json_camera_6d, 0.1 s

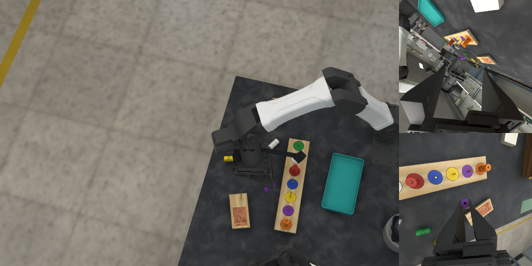R 197 138 1816, 16 77 62, -19 64 -75, 15. L 223 319 1692, 2 -58 82, -82 46 35, 75. Camera 1801, -7 -42 -91
{"right": {"position": [0.197, 0.138, 1.816], "rotation": [0.970, -0.002, -0.244, -0.187, 0.636, -0.749], "gripper": 0.015}, "left": {"position": [0.223, 0.319, 1.692], "rotation": [0.578, 0.673, 0.461, -0.816, 0.463, 0.347], "gripper": 0.075}}

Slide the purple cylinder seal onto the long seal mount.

{"right": {"position": [0.204, 0.144, 1.809], "rotation": [0.929, 0.039, -0.369, -0.309, 0.633, -0.710], "gripper": 0.005}, "left": {"position": [0.223, 0.319, 1.692], "rotation": [0.579, 0.673, 0.460, -0.815, 0.463, 0.348], "gripper": 0.075}}
